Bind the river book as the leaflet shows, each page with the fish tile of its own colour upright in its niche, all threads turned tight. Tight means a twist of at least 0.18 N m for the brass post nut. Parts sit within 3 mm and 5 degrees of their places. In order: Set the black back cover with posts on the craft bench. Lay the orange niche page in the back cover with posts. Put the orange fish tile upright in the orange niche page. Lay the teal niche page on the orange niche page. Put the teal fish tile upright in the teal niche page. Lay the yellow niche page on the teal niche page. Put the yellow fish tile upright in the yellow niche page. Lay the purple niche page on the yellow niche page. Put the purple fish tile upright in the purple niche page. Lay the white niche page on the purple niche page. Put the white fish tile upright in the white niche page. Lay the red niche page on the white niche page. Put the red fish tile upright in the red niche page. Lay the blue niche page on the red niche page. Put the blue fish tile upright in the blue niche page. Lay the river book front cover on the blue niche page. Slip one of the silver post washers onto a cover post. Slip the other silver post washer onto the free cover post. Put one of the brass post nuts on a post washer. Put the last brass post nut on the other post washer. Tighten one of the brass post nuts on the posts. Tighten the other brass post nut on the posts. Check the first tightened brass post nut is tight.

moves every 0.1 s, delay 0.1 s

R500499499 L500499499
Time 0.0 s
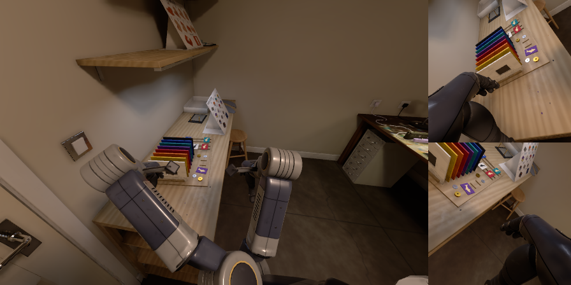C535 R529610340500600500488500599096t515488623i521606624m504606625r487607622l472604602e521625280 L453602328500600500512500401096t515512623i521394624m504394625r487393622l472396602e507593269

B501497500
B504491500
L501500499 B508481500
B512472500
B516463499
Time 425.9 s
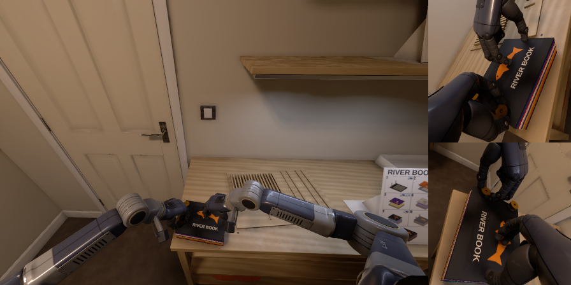C535 R501651331500600500411500545050t515514625i524579625m506580625r490540566l478539559e598601293 L466650326499600500418499443016t516468624i524437625m505436624r490460558l479460553e388604260

Rt503502500i499501500 L501500501499546499500t499485495i499506498l500499498
Rm500503501 L501500500499547499500t499486496m500507498r500499499
Ri499502500 L501500500500549499500t499487496i498505499m500506498l500499499
Rt504501500 L502500500500536499500r500499499
L502500500499515500500t499488496m500505498r499499499
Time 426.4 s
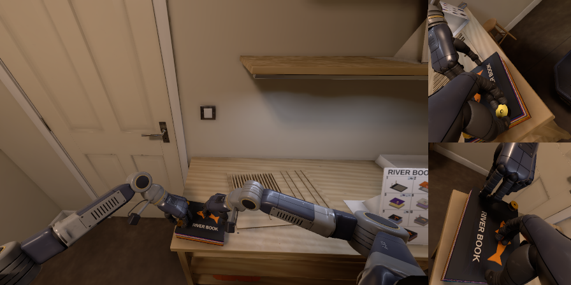C535 R501651331500600500411500545051t515514624i523580625m506580625r490540566l478539559e598601293 L465650326500600501402500521017t516469624i524436625m506437624r490458557l478459551e393599275

Ri500501500 Li499504499r499499499
L501500499500500500500t498489497m500504499
Lr500499500
Ri501501500 Lt498490497i500503499m501503499
Ri501501501 L501500500499485501500t499495499i500501500m500502500e493501490
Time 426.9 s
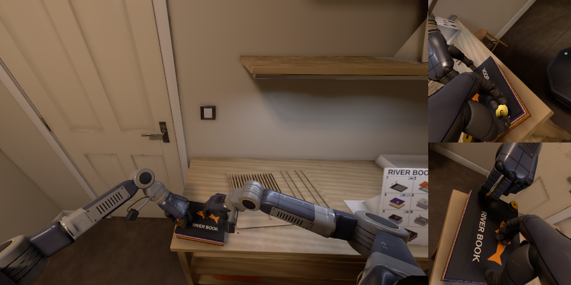C535 R501651331500600501411499545051t515514624i523580625m506580625r490540566l478539559e598601293 L466650326500600501403500523018t515469624i523436625m506437625r490457556l478458551e394599276

L501501500499464501500t501500500i500499500m500500499r500501500
L501501500500454500500t501502500i499498500m499498500e483508467
Rm500503501 L501500499500453500500t501502500i499498500m500497500
L501500499500454500500i500498500
Ri500501500 L501500499501455500500i500499500m500499500
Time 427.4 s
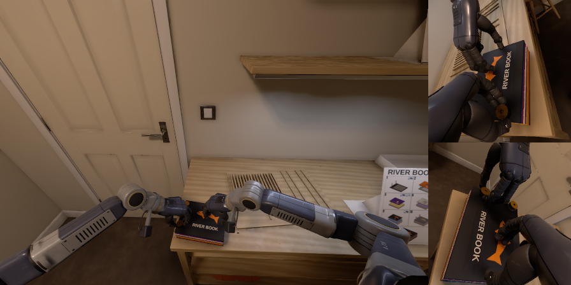C535 R501651331499600501411499545051t515514624i524580626m506580625r490540566l478539559e598601293 L466650326499600499415499448023t515472624i523434625m506434625r490458556l478458551e387602261

L501500499500456500500t500495500i501504500m501504500r500502510l501502508
L500499500500453500500i500504500
Rt502501501 L500500500500450500500t500501500r500501508
L501500500501449501500t500498500i500499500m500501500
L500500500500462501500t501490497i500503499m499505498r500499499
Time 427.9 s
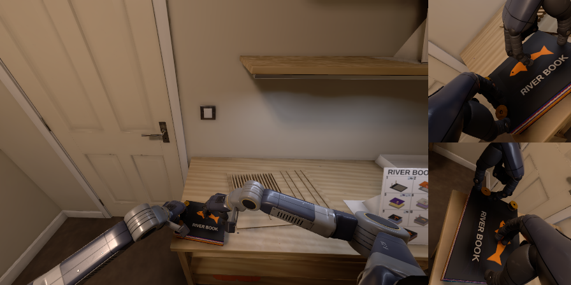C535 R501651331499600500411499545051t515514625i524580626m506580625r490540566l478539559e598601293 L466650326501600500488500401021t515472625i524437625m507435626r490460566l479461559e399619258

L499500500500500501500t502481495i499507498m499508497r500500497l500500497
Rt502500500 L498501500500534501500t503477492i499509497m499511495
L498501499500548501500r500500497
L499501499499550501500i499508498m500510496r500500497l501499498
Ri500500499 L499500500499548500500t500480493l501499498
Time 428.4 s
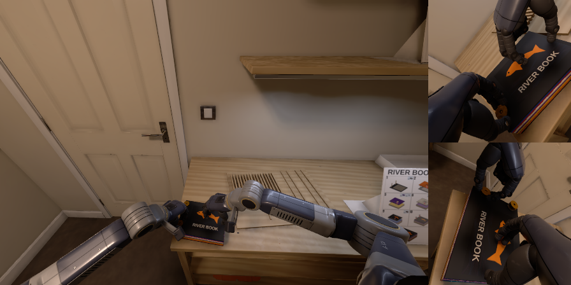C535 R501651332500600501411499546051t515514624i524580626m506580625r490540566l478539559e598601293 L466650326499600500442499418016t517468624i524438625m505436625r490460562l479460556e390609258

L499500501500546499500r500500497l501499498
L500500501500544499500t499480493l500500498
L500500501500544500500i498508497r500499497l500500498
Ri500500501m499503501 L500500501500547500500
L500500501500549499500t498480493r500499498l500499498
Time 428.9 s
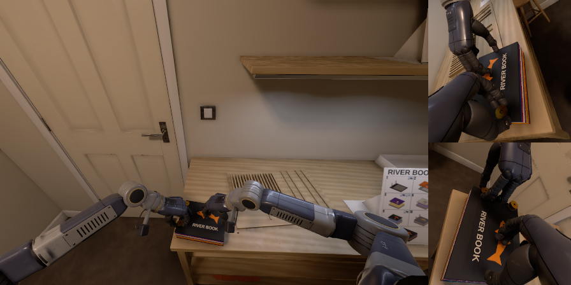C535 R501651332500600500411500546051t515514624i524580625m506580625r490540566l478539559e598601293 L466650326499600500401499490016t517468624i524438625m505436625r490459558l479459553e389598270

Rt502500500 L501499501500537499500e517492530
Rt502500500m500503501 L501499501499518499500
Lt497480493r500499499
L501499500500501500500
hold
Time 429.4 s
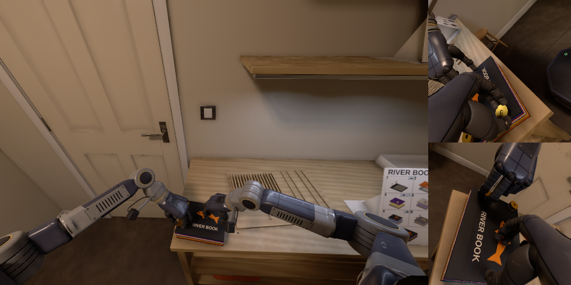C535 R501651331499600500411499545051t515514624i524580625m506580625r490540566l478539559e598601293 L466650326500600500403500523016t517468624i524438625m505436625r490458557l478459551e393596277

Lt496481493r499499499
Lt498491497i499504499m500505498r500499500
Lt500501500i500499500m500499500r500501500
Rm501503501 Lt500502500i500498500m500498500r500501500
Lt500502500i500497500m500497500
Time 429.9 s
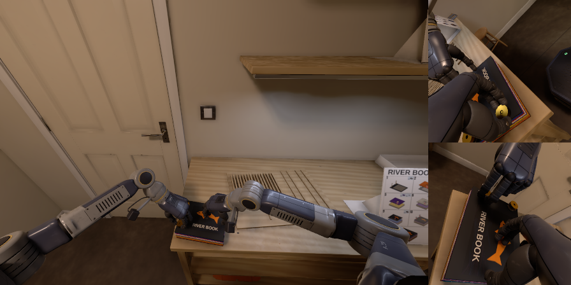C535 R501651331499600500411499545051t515514624i524580626m506580625r490540566l478539559e598601293 L466650326500600500403500523020t518471624i524437625m505435625r490459556l478459551e393596277

Lt500503500i500496500m500496500
Lm500497500
Ri499500500
Rt501501501 Lt499501500m500501500r500501504l500502502
L500500500500486500500t498501500m501501500l500502505
